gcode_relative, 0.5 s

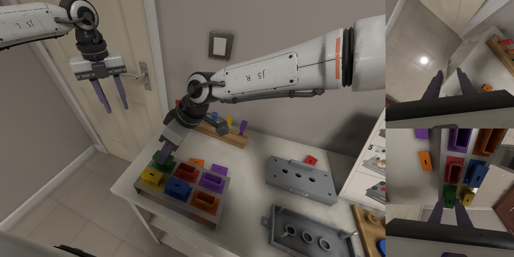R 405 190 113, -10 43 -90, -98 10 15, 31. L 500 399 188, 0 -1 -100, 64 -77 0, 44. Base. Camera 149 23 503, 70 21 -69, 28 -96 0

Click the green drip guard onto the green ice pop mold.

T1 G91 G1 X-3.9 Y3.3 Z-5.9 A-4.7 B-6.9 C-0.3 S22.1
